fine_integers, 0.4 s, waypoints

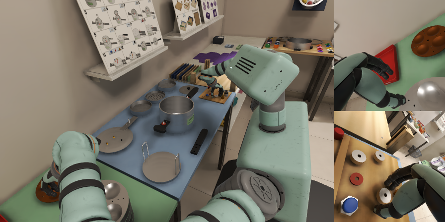R 407 -628 22, 0 0 -100, -63 -78 0, 40, tips 13 13 104, 20 66 105, 6 66 105. L 539 387 217, 0 0 -100, -91 -42 0, 44, tips 12 -11 105, 17 -67 105, 3 -68 105. Base. Camera 115 512 685, 43 -71 -56, -87 -49 -5
40712,-62771,2193,-29615,10482,-6,4000,1277,1300,10436,2008,6556,10532,552,6565,10505,53891,38693,21674,-26450,16862,-23,4398,1210,-1083,10479,1749,-6730,10531,321,-6752,10533,0,0,0

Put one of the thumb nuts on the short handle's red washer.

40735,-62728,2126,-29612,10482,-8,2941,1277,1800,10436,2008,5933,10534,551,5957,10506,53879,38691,21674,-26455,16865,-26,4387,1223,-1085,10478,1745,-6660,10530,324,-6762,10532,-1,4,0
